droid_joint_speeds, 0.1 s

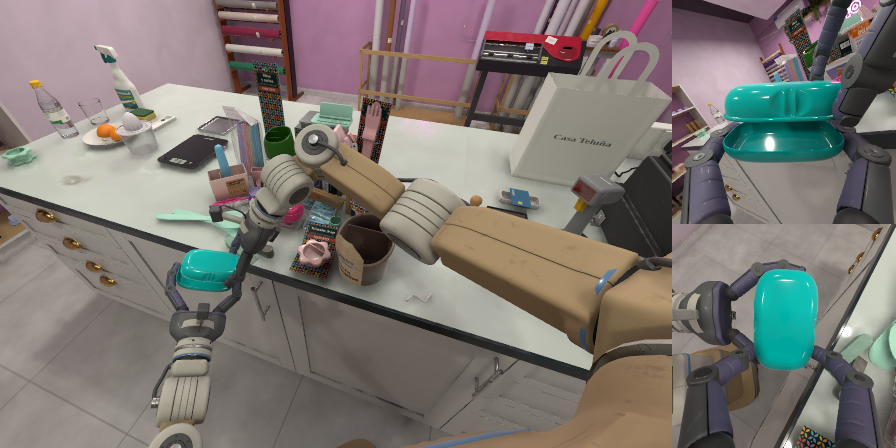R joints 64 0 -35 48 -79 -31 127, 509 4 104, 14 56 -82, 96 -26 -1, 59, tips 0 -38 145, 0 37 146. L joints 17 6 -59 73 40 3 89, 533 53 82, 95 -29 7, -24 -89 -38, 101, tips 0 59 146, 0 -58 147. Torso joints 598. Camera 92 -35 571, 65 -31 -69, -43 -90 0

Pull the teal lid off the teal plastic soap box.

[0.01, 0.37, -0.21, 0.76, -0.40, 0.27, 0.71, 0.65, 0.000, 0.000, 0.000, 0.000, 0.000, 0.000, 0.00, -0.01, 0.00, -0.03, 0.00, 0.02, 0.01, 0.32, 0.000, 0.000, 0.000, 0.000, 0.000, 0.000, 0.005]
